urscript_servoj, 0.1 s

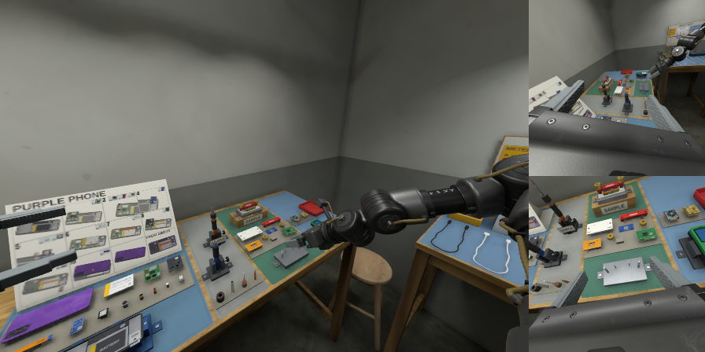R joints -39 120 29 128 -25 -24 -53, 566 -349 117, 76 21 -61, 26 -97 -2, 110. L joints 57 53 -16 120 -53 10 -108, 534 205 309, 46 -88 -7, -84 -41 -36, 110. Torso joints 588. Base. Camera 137 -36 509, 88 -36 -31, -38 -92 0
servoj([-0.6750, 2.0914, 0.5047, 2.2348, -0.4333, -0.4256, -0.9223]) # right
rq_move(0) # right
servoj([0.9935, 0.9243, -0.2736, 2.1013, -0.9269, 0.1726, -1.8826]) # left
rq_move(0) # left
set_torso([0.588])
set_base([0.000, 0.000, 0.0000])

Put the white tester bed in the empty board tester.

servoj([-0.7620, 2.1989, 0.5139, 2.1952, -0.4292, -0.4612, -0.8369]) # right
servoj([0.9950, 0.9240, -0.2735, 2.1035, -0.9272, 0.1721, -1.8806]) # left
set_base([0.000, 0.000, 0.0001])
